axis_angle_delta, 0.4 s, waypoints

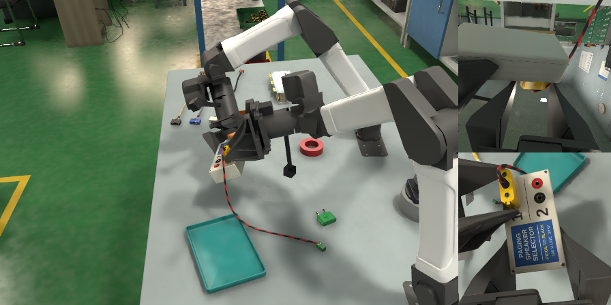R 433 -66 115, -25 69 -68, 91 -7 -41, 65. L 428 -14 154, 98 4 -22, -1 99 14, 48. Camera 351 730 701, 9 -80 -59, -100 -6 -6

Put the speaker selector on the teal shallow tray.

right position: -0.1 1.4 0.0; rotation: -0.25 -0.62 0.75 3.2; gripper: 5.5
left position: -7.7 1.8 3.7; rotation: -0.32 -0.94 0.14 0.4
